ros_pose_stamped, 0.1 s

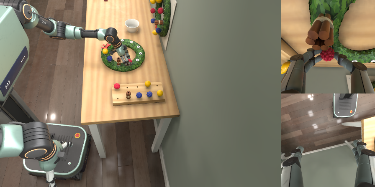R 398 -331 341, 0 0 -100, 0 100 0, 126, tips 0 -75 146, 12 74 147, -12 74 147. L 545 454 68, 48 0 -88, -7 100 -3, 28, tips 0 22 145, 12 -23 146, -12 -23 146. Base. Camera 644 -484 1048, 0 57 -82, 99 9 6
right_pose: {position: {x: 0.3978, y: -0.3312, z: 0.3413}, orientation: {x: 0.000, y: -1.000, z: -0.001, w: 0.002}}
right_gripper: {position: 0.1261}
right_thumb: {thumb_x: 0.0000, thumb_y: -0.0749, thumb_z: 0.1456}
right_index: {index_x: 0.0115, index_y: 0.0736, index_z: 0.1467}
right_middle: {middle_x: -0.0115, middle_y: 0.0736, middle_z: 0.1467}
left_pose: {position: {x: 0.5450, y: 0.4543, z: 0.0682}, orientation: {x: -0.039, y: 0.968, z: -0.008, w: 0.246}}
left_gripper: {position: 0.0280}
left_thumb: {thumb_x: 0.0000, thumb_y: 0.0222, thumb_z: 0.1446}
left_index: {index_x: 0.0115, index_y: -0.0231, index_z: 0.1463}
left_middle: {middle_x: -0.0115, middle_y: -0.0228, middle_z: 0.1460}
base: {forward: 0.0000, left: 0.0000, turn_left: 0.000}

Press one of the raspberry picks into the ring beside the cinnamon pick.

right_pose: {position: {x: 0.3976, y: -0.3308, z: 0.3418}, orientation: {x: 0.000, y: -1.000, z: -0.001, w: 0.001}}
left_pose: {position: {x: 0.5446, y: 0.4534, z: 0.0715}, orientation: {x: -0.040, y: 0.969, z: -0.010, w: 0.245}}
left_gripper: {position: 0.0134}
left_thumb: {thumb_x: 0.0000, thumb_y: -0.0055, thumb_z: 0.1318}
left_index: {index_x: 0.0115, index_y: 0.0000, index_z: 0.1381}
left_middle: {middle_x: -0.0115, middle_y: -0.0008, middle_z: 0.1380}
base: {forward: 0.0002, left: 0.0001, turn_left: 0.000}
